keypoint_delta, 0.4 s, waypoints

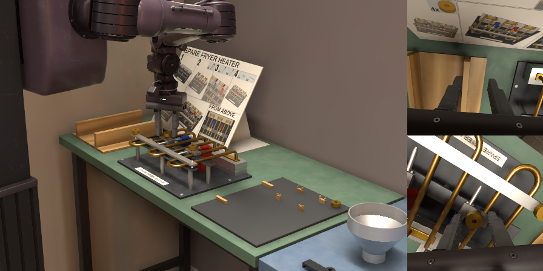R -106 601 1754, 0 100 -1, -95 0 30, 38. L -133 549 2003, 0 100 0, 60 0 -80, 38. Base. Camera 702, 0 33 94, 100 0 0

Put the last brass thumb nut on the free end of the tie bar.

R532473477502501510498501494 L500500500500499499501500499 B500500500
